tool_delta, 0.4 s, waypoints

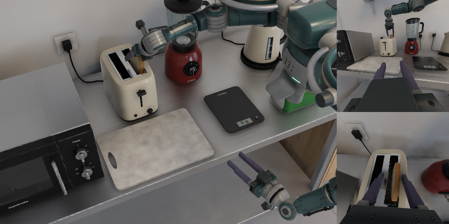R -155 964 1198, -40 74 55, 88 15 44, 52. L 192 1067 781, -61 0 79, 79 -4 61, 40. Camera 1185, -2 73 68, 100 3 0

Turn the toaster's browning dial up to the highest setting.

R478495456501500501500 L500500500
